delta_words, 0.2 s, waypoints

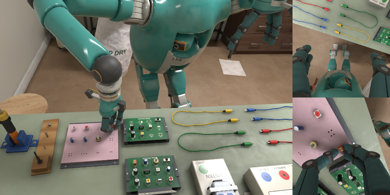R -78 517 419, -1 100 7, 36 -7 93, 11, tips 0 -15 146, 12 13 146, -12 13 146. L 326 250 536, 0 100 0, -93 0 -37, 126, tips 0 75 145, 12 -74 147, -12 -74 147. Camera 547, 4 68 74, 100 -7 0

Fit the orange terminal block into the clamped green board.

R right 0 close 10t500505500i500497500m500496500
